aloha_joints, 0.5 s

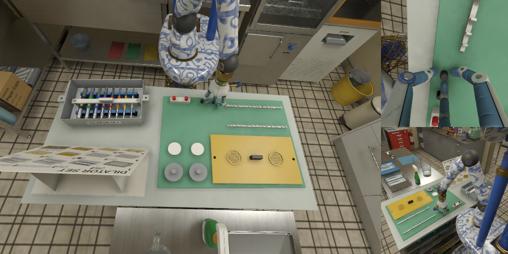R joints -29 19 3 134 -3 27 53, 334 168 25, 0 -1 -100, 95 -31 0, 30, tips 0 -23 146, 19 11 146, -20 11 147. Torso joints 583. Base. Camera 811 1 732, -42 7 -91, -2 100 8
[-0.514, 0.333, 0.045, 2.345, -0.045, 0.465, 0.917, 0.21, 0.000, -0.023, 0.146, 0.019, 0.011, 0.146, -0.020, 0.011, 0.147, 0.583, 0.000, 0.000, 0.000]

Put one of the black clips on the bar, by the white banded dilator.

[-0.514, 0.333, 0.045, 2.345, -0.045, 0.464, 0.917, 0.10, 0.000, -0.015, 0.146, 0.013, 0.008, 0.146, -0.012, 0.007, 0.147, 0.583, 0.000, 0.000, 0.000]
